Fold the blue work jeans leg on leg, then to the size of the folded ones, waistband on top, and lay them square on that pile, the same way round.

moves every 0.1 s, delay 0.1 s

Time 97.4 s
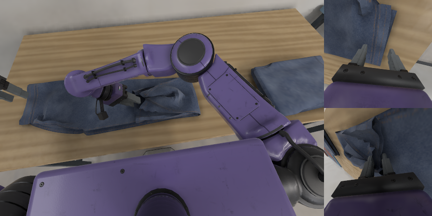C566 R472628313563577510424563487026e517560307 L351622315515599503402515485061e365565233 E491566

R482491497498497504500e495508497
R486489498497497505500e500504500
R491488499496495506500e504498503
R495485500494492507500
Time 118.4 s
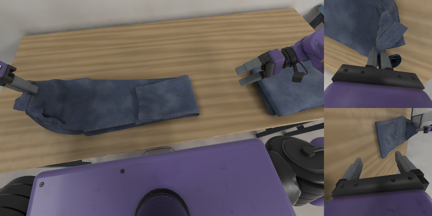C566 R575607330420558488442419491094e632563253 L380607313530595505406530485012e365566228 E491566

R505500496 L494500492500498500500 B500500485
R505500497500501500500 L493500490500498500500 B500500483
R504500497 L491499487500497500500 B500500482
R504500497500501500500 L489499485500497500500 B500500480
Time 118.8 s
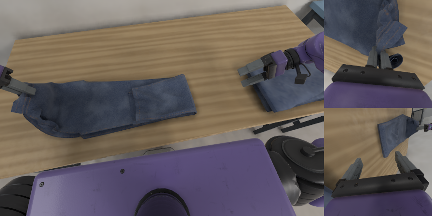C566 R577608329419558489442419492094e632563251 L378607311529595506406530483012e365569225 E491566

R504500497500501500500 L488499482500496500500 B500500478
R504500497 L487500481500496500500 B500500476
R504500497500501500500 L487500479500495500500 B500500475
R503500497500501500500 L486500477500495500500 B500500475
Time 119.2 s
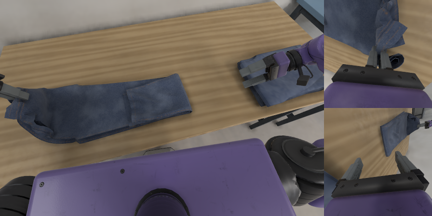C566 R578608328419558490442419493094e632562249 L373607305529595507407530478012e366574220 E491566

L485499475500495500500 B500500475
L484500474499495500500 B500500475
R501500500 L485500473499494500500 B500500475
R501500500 L485500473499494500500 B500500475
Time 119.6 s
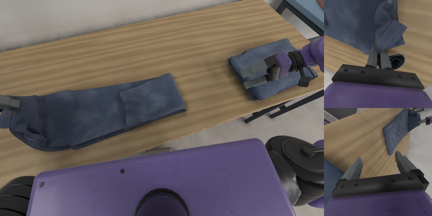C566 R579608327419558491442419493094e632562250 L369607297529595509408530473012e368579213 E491566

L486500472500494500500 B500500475
L486500472500495500500 B500500476
R499500500 L487500473500495500500 B500500477
R498500501 L488499473499495500500 B500500479
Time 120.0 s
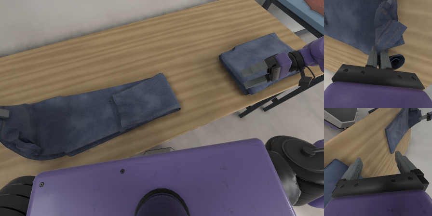C566 R579608327419558491442419493094e632562249 L363607287528595511411530466012e371584206 E491566

R497500502 L489500474499495500500 B500500480
R497500503500499500500 L490500475499495500500 B500500483
R497500503 L491500477500495500500 B500500484
R496500503 L491500478500495500500 B500500487
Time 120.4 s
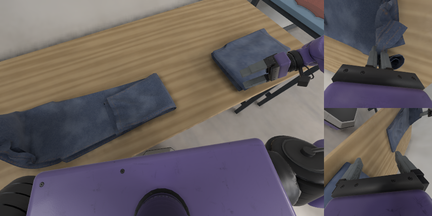C566 R578608328419558491442419493094e632562250 L360607278527595512413530461012e374587199 E491566

R496500503500499500500 L492500481500496500500 B500500488
R495499503 L493500483500497500500 B500500491
R495499503500498500500 L495499486500497500500 B500500493
R495500504 L496499488
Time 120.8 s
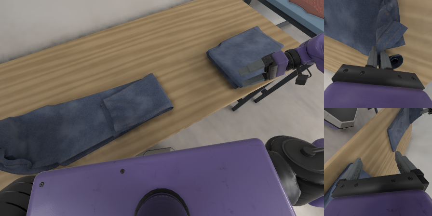C566 R577608329419558490442419492094e632563252 L357607272527595514415530457012e377588195 E491566

R495500504500498500500 L497499490500498500500
R495500504 L498500492
R496500503500499500500 L498500494499499500500
L499500496
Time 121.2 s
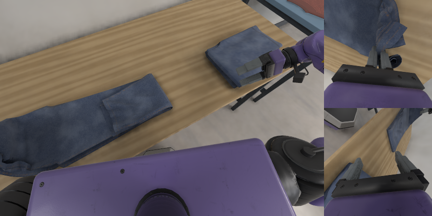C566 R575607330420558488442419491094e632564254 L356607268526595515416530455012e378588192 E491566

R499500501
hold
hold
hold
L505494503
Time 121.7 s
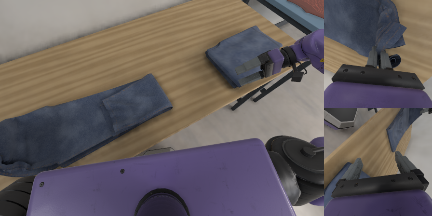C566 R574607330420558488442419491094e632564255 L356607267526596514416530454012e379588192 E491566

L511488507500500501500e497487499
L517482510499500502500
L521480512499500503500
L524479513499500503500
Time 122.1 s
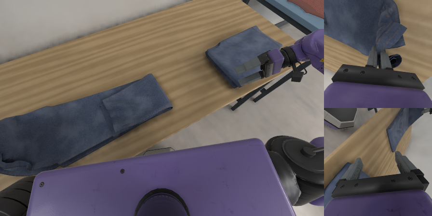C566 R574608330420558488442419491094e632564255 L360602270524596513416528454012e377583192 E491566

L526479515498500503500
L529479516498501504500
L531479518497500504500
L535479519497500505500
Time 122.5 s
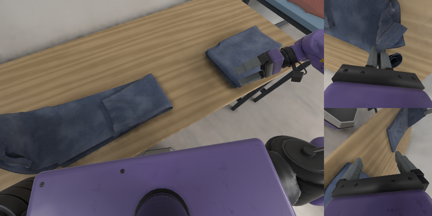C566 R574608330420558488442419491094e632564255 L370595275519597511414522453012e375578195 E491566

L538480521496500506500
L542481522496501508500
L545481524496500509500
L549483526495500510500
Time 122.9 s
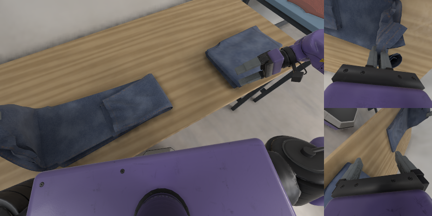C566 R574608330420558488442419491094e632564255 L383589283511599506413512452012e370571205 E491566

L551486528494500510500
L553491529494500511500
L554494529494500511500
L555497529494500512500e502480576
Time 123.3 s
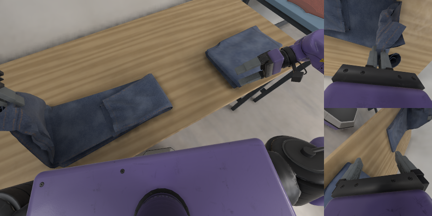C566 R574608330420558488442419491094e632564255 L399585291499600499412499452012e366566220 E491566

L556497530494500512500e511469576
L555497530493500513500e520459573
L555498529493500513500e530451568
L553501528493500513500e538450562
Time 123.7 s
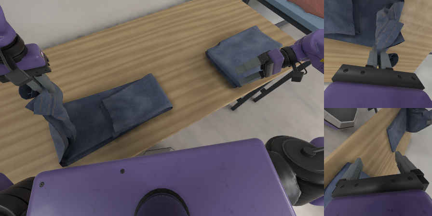C566 R574607330420558488442419491094e632564255 L420584303482598489414480454012e371553253 E491566

L551505527494500513500e546450555
L549509526495500512500e552454549
L547512526495500512500e557460545
L545514525495500510500e559468541
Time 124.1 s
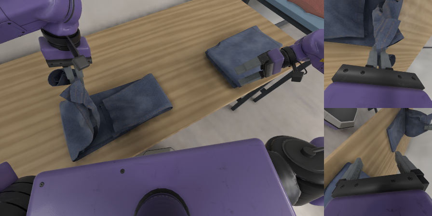C566 R574607330420558488442419491094e632564255 L437587312467593482418462456012e388536271 E491566

L542517524495500510500
L540521522496500509500
L537524521496500508500
L535527519497500507500
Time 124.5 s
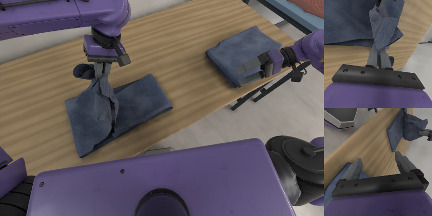C566 R574608330420558488442419491094e632564255 L451594319456587476424450459012e408531284 E491566

L532528518497500506500e545516528
L530527517497500506500e542519524
L528526516497500505500
L525523515498500505500
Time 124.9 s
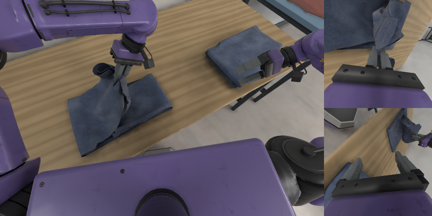C566 R574607330420558488442419491094e632564255 L460602325450582473428443461011e420535291 E491566

L523522513498500504500
L520519512498500503500
L519518510498500503500
L516516509499500503500e530510505
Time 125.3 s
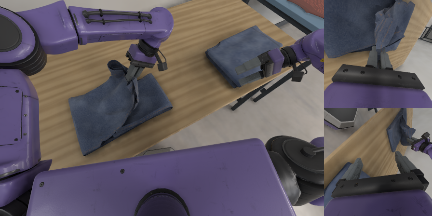C566 R574607330420558488442419491094e632564255 L469610330446578469431438463011e436542297 E491566

L514514508
L509508506500501501500
L505504503
hold
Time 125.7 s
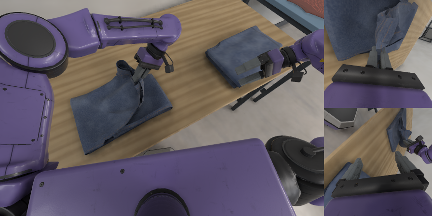C566 R574608330420558488442419491094e632564255 L473614332444577469433436463011e442545298 E491566

hold
hold
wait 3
L504503502
L509507505
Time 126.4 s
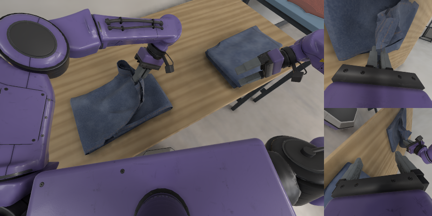C566 R574608330420558488442419491094e632564255 L473614332444577469432436464011e443545298 E491566

L514512507
L517515509
L518517509
L517517509501500500500
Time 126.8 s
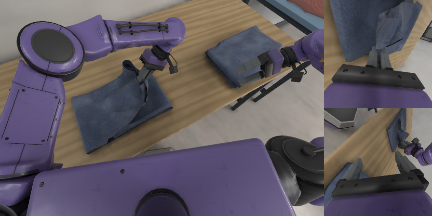C566 R574608330420558488442419491094e632564255 L477618334444577469433436464011e447548299 E491566

L516517509
L514517508
L513515507
L510512505
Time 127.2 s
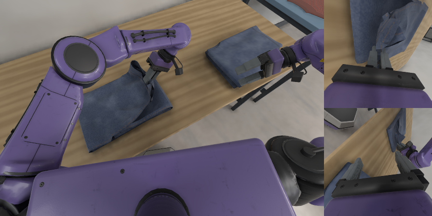C566 R574608330420558488442419491094e632564255 L483625337444577469433436463011e456557299 E491566

L506507503
L503503501
hold
hold
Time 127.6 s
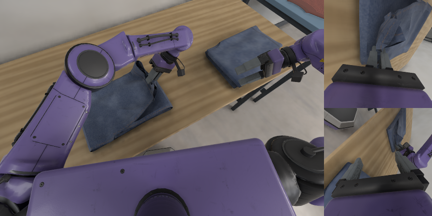C566 R574608330420558488442419491094e632564255 L485627338444577470433436463011e459559299 E491566

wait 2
L503499502501500498500e497502501
L505499503502500496500e494502502
L506499504503500495500
L505499503503500495515
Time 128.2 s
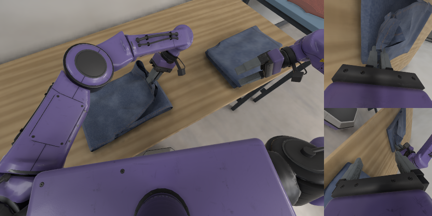C566 R574607330420558488442419491094e632564255 L486626339446579471431439462011e457559299 E491566

L503499502502500496500
L502499501502500497507
L502499501502500497500
L504499502502500496500
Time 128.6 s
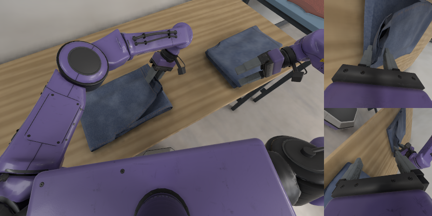C566 R574607330420558488442419491094e632564255 L487626339450582473428443461034e455558299 E491566

L507500504503500493500
L512501506504500491500
L516502508506500489500
L518502510506500489505
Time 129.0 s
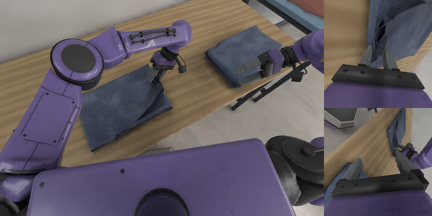C566 R574607330420558488442419491094e632564255 L489626341456586476424450459034e453558300 E491566

L520503511506500489500
L520503512506500488500e496505502
L521504511507500488497e495504502
L520504511507500488500e493504502
